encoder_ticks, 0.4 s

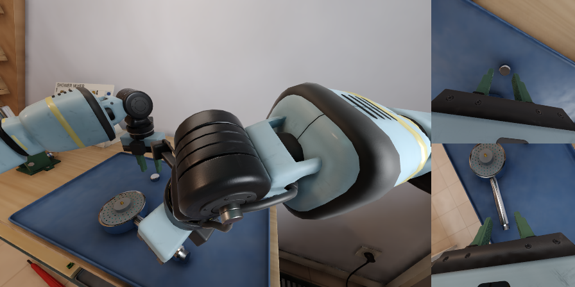R joints 143 14 -83 118 -93 75 -129, 411 78 87, 26 38 -89, 83 -55 1, 48. L joints 139 31 -91 74 98 -98 38, 629 210 52, 0 0 -100, -9 -100 0, 40. Torso joints 240. Base. Camera 255 0 347, 88 0 -48, 0 -100 0
3675,2209,1102,3391,994,2897,581,48,3624,2397,1012,2886,3165,936,2482,40,240,0,0,2048

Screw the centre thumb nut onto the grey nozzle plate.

3657,2213,1092,3399,972,2880,567,48,3624,2397,1012,2885,3165,936,2483,40,241,0,0,2048
